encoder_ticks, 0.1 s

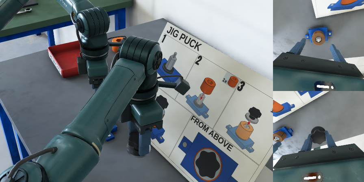R joints 110 27 -87 80 -74 105 -142, 499 -124 998, 0 0 -100, 30 -96 0, 41. L joints 130 28 -113 101 -56 82 -112, 421 99 963, 0 0 -100, 8 -100 0, 84. Torso joints 251. Base. Camera 416 -657 1520, 11 80 -59, 99 -13 2
3300,2353,1057,2954,1202,3237,433,41,3526,2368,757,3200,1406,2982,775,84,251,0,0,2048

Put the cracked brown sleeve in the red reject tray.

3300,2353,1057,2953,1203,3238,433,32,3515,2372,732,3232,1384,2935,788,75,251,0,0,2048
